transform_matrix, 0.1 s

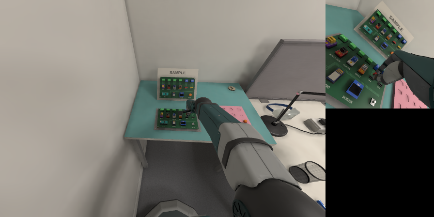R 152 663 55, 0 4 -100, 17 99 4, 0, tips 16 37 124, 17 54 125, 6 45 64. Base. Head 83 49. Camera -51 251 605, 7 65 -76, 99 -11 0
matrix: -0.986 0.167 0.001 0.152 0.167 0.985 0.038 0.663 0.005 0.038 -0.999 0.055; gripper: 0.000; thumb: 0.016 0.037 0.124; index: 0.017 0.054 0.125; middle: 0.006 0.045 0.064
base: 0.000 0.000 0.000
head: 1.456 0.861

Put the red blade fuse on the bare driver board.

matrix: -0.986 0.167 0.003 0.152 0.167 0.985 0.039 0.662 0.004 0.039 -0.999 0.050; thumb: 0.016 0.043 0.122; index: 0.017 0.048 0.123
head: 1.458 0.862
